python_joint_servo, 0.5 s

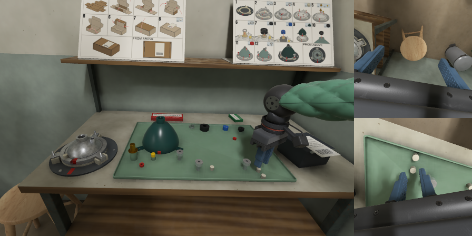R joints 33 61 -59 92 63 -70 -2, 672 -507 48, -1 0 -100, -51 86 0, 26. L joints 19 70 -30 124 69 -93 42, 571 437 297, 0 0 -100, 0 100 0, 110. Torso joints 929. Base. Camera 256 -224 401, 90 -1 -44, 1 -100 3
right.servo_j([0.570, 1.064, -1.030, 1.609, 1.107, -1.227, -0.032])
right.gripper.move(0.026)
left.servo_j([0.338, 1.219, -0.526, 2.160, 1.202, -1.616, 0.727])
left.gripper.move(0.110)
torso.move(0.929)
base.move(0.000, 0.000, 0.000)

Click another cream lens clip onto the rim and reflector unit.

right.servo_j([0.578, 1.059, -1.049, 1.599, 1.107, -1.214, -0.030])
